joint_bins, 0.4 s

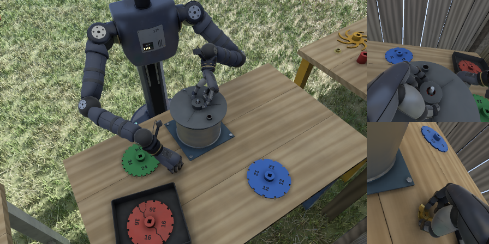R joints 57 28 -60 74 67 -57 -13, 644 -105 16, 0 0 -100, 67 75 0, 12, tips 15 29 124, 16 68 125, 6 44 74, -10 40 66, -21 39 60. L joints 34 36 -31 136 32 -82 94, 494 80 207, 24 -71 -67, -94 -33 1, 34, tips 15 -14 124, 15 -82 125, 6 -45 63, -10 -43 56, -22 -42 51. Torso joints 605. Base. Camera 1188 -210 1022, -59 18 -79, 36 93 -6

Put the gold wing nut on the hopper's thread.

128 128 128 128 128 128 128 7 128 133 128 128 124 128 128 128 128 128 128 128 128 128 128 153 124 138 129 149 105 130 134 128 136 128 128 122 128 128 128 134 128 130 135 128 129 132 128 128 128 128
